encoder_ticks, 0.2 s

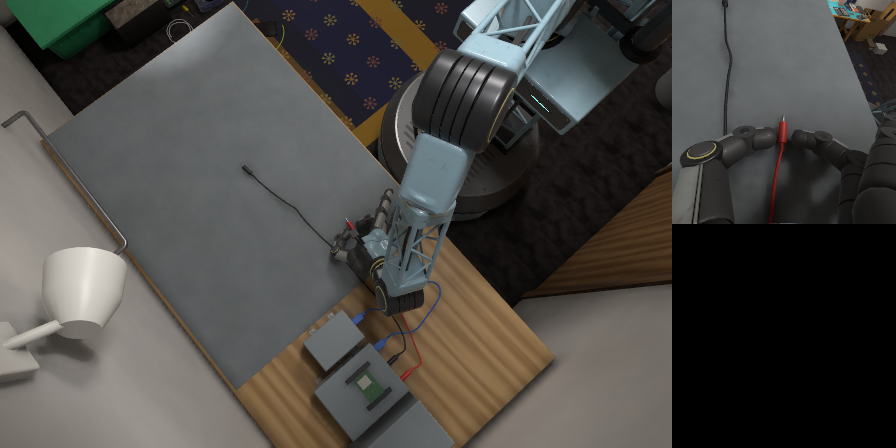R joints -10 59 14 97 129 -71 63, 642 48 13, -20 -69 -69, -98 13 15, 17, tips 0 -21 158, 30 124 158, 0 19 160, -30 125 157. Torso joints 474. Camera 831 188 1207, -13 -14 -98, -74 67 0
1934,2715,2211,3154,3515,1244,2767,17,0,-21,158,30,124,158,0,19,160,-30,125,157,474

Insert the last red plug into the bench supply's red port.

1932,2721,2210,3152,3513,1246,2770,18,0,-22,158,30,125,157,0,20,160,-30,125,157,474
